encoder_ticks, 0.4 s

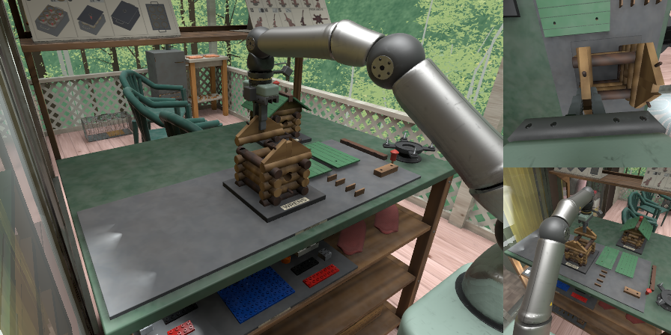R joints -16 43 -10 52 7 86 98, 675 129 202, 0 0 -100, -100 0 0, 14. Torso joints 473. Camera -55 643 504, 75 -50 -44, -55 -83 0
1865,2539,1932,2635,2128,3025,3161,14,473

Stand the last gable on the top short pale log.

1863,2541,1932,2651,2129,3005,3161,7,473
